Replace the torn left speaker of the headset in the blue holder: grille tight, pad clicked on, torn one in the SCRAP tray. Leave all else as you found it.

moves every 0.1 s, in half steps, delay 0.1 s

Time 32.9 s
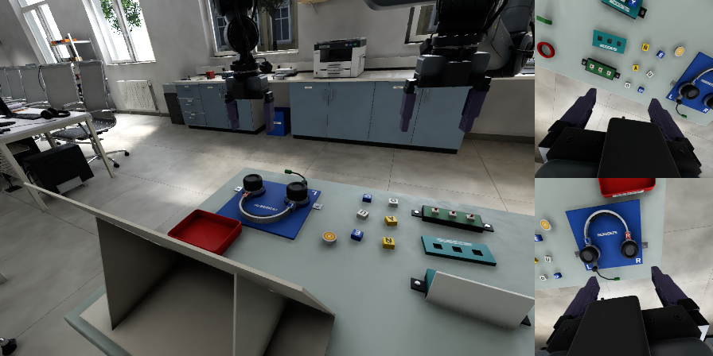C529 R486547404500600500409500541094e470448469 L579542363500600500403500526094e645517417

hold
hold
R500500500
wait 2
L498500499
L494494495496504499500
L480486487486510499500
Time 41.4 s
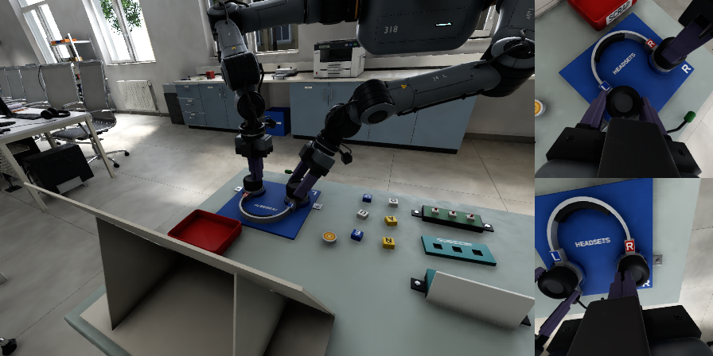C529 R486585404499600500409499541005e470482467 L513588390443582492487500599058e628520391

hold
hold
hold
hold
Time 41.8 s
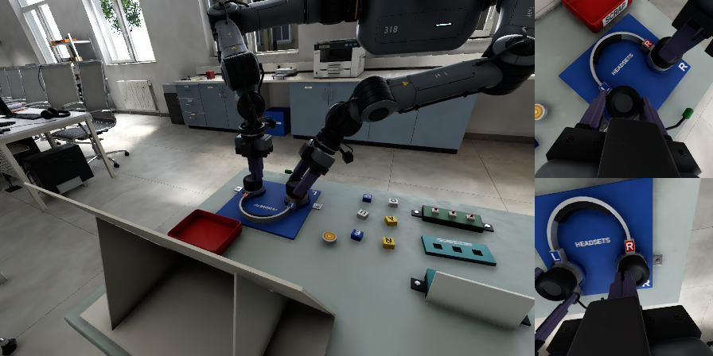C529 R486585404499600500409499541005e470482467 L512587390443582495491500600058e628519390

L507500500
L510502500
L513502500
hold
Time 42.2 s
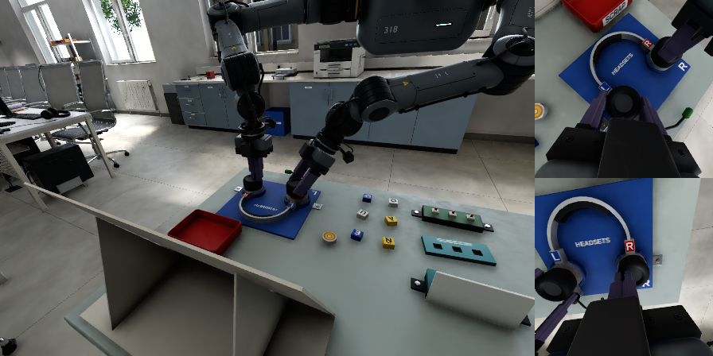C529 R486585404499600500409499541005e470482467 L513587390443582495491500600058e628519390

hold
L508492499
L508478499
L508466499
